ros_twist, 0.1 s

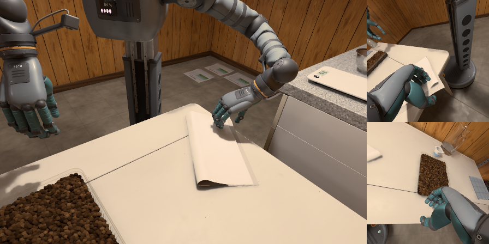R 415 -56 888, -22 1 -98, 91 37 -20, 36, tips 15 22 124, 21 73 125, 4 72 125, -12 73 122, -28 75 109. L 171 349 778, -17 -1 -99, -16 99 1, 43, tips 15 -18 125, 21 -76 126, 4 -76 125, -13 -77 121, -28 -78 109. Camera 771 253 1192, -80 -6 -60, -12 99 6

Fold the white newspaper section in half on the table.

right_twist: {linear: {x: 0.000, y: 0.000, z: 0.000}, angular: {x: 0.00, y: 0.00, z: 0.00}}
right_gripper: {position: 0.035}
right_thumb: {thumb_x: 0.000, thumb_y: 0.000, thumb_z: 0.000}
right_index: {index_x: 0.000, index_y: 0.000, index_z: 0.000}
right_middle: {middle_x: 0.000, middle_y: 0.000, middle_z: 0.000}
right_ring: {ring_x: 0.000, ring_y: 0.000, ring_z: 0.000}
right_little: {little_x: 0.000, little_y: 0.000, little_z: 0.000}
left_twist: {linear: {x: -0.005, y: 0.008, z: -0.015}, angular: {x: -0.75, y: -0.08, z: 0.03}}
left_gripper: {position: 0.043}
left_thumb: {thumb_x: 0.000, thumb_y: 0.000, thumb_z: 0.000}
left_index: {index_x: 0.000, index_y: 0.000, index_z: 0.000}
left_middle: {middle_x: 0.000, middle_y: 0.000, middle_z: 0.000}
left_ring: {ring_x: 0.000, ring_y: 0.000, ring_z: 0.000}
left_little: {little_x: 0.000, little_y: 0.000, little_z: 0.000}
